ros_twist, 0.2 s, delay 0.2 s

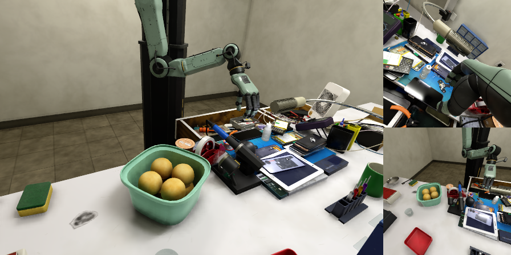R 143 503 135, 0 1 -100, 71 71 0, 60, tips 19 16 149, 27 96 150, 5 96 150, -16 96 146. Camera 1094 493 516, -86 -21 -47, -27 96 7

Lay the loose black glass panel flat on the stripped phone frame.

twist: {linear: {x: 0.000, y: 0.000, z: 0.000}, angular: {x: 0.00, y: 0.00, z: 0.00}}
gripper: {position: 0.061}
thumb: {thumb_x: 0.000, thumb_y: 0.000, thumb_z: 0.000}
index: {index_x: 0.000, index_y: 0.000, index_z: 0.000}
middle: {middle_x: 0.000, middle_y: 0.000, middle_z: 0.000}
ring: {ring_x: 0.000, ring_y: 0.000, ring_z: 0.000}
